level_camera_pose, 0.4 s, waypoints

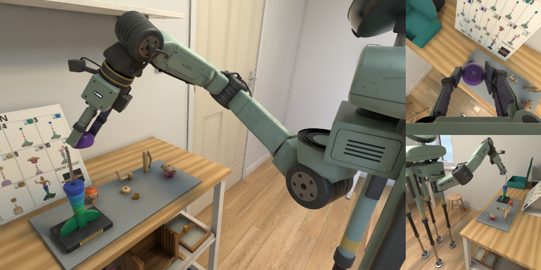R -258 206 477, -57 82 3, 5 0 100, 48. Base. Camera 498, 2 39 92, 100 -5 0
R436551369443582503505500600048 B500500500

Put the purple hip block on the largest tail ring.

R426553370443582503505500600039
